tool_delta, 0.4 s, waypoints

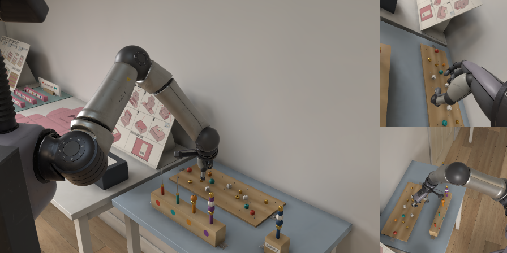R 33 662 1077, -1 100 0, 5 0 100, 22, tips 14 15 90, 14 63 91, 5 37 62, -8 34 55. Base. Camera 764, -1 41 91, 100 1 0

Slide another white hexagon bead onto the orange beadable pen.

R484565574499500486501t500500500i500500501m500500500r500500500 B500500500
